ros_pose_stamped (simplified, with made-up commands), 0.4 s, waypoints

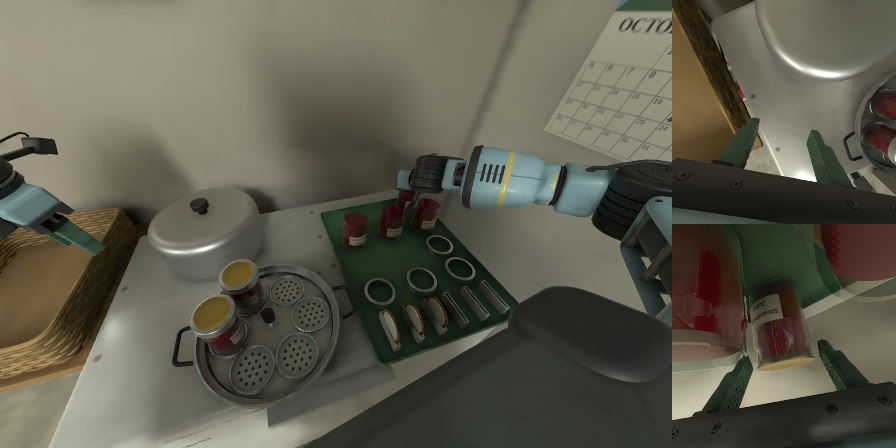R 631 -494 97, 63 -43 -64, 57 82 1, 79. L 606 255 204, 13 -11 -99, -67 -74 -1, 58. Base. Camera 177 -34 496, 67 -30 -68, -41 -91 0
right_pose: {position: {x: 0.6309, y: -0.4944, z: 0.0969}, orientation: {x: 0.273, y: 0.865, z: -0.124, w: 0.403}}
right_gripper: {position: 0.0785}
left_pose: {position: {x: 0.6056, y: 0.2546, z: 0.2040}, orientation: {x: 0.929, y: -0.360, z: 0.082, w: 0.026}}
left_gripper: {position: 0.0580}
base: {forward: 0.0000, left: 0.0000, turn_left: 0.000}

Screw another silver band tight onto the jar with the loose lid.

right_pose: {position: {x: 0.6223, y: -0.4895, z: 0.1220}, orientation: {x: 0.280, y: 0.872, z: -0.119, w: 0.383}}
right_gripper: {position: 0.0875}
left_pose: {position: {x: 0.6055, y: 0.2547, z: 0.2042}, orientation: {x: 0.929, y: -0.360, z: 0.082, w: 0.026}}
base: {forward: 0.0000, left: 0.0001, turn_left: 0.000}
